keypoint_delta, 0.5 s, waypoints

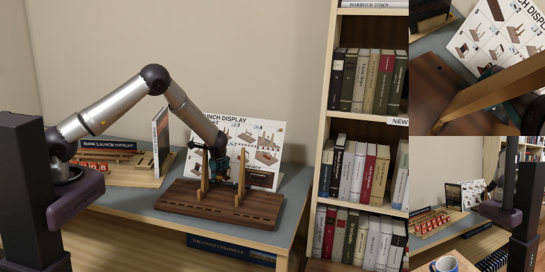R 35 728 1438, -5 100 0, 16 0 99, 19, tips 16 23 124, 15 69 125, 6 44 74, -10 41 66, -21 39 59. Base. Camera 802, 0 36 93, 100 1 0

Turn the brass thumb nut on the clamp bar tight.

R540501492501500504499500495t500501500i500499500m500500500r500500499l499500500 B500500500
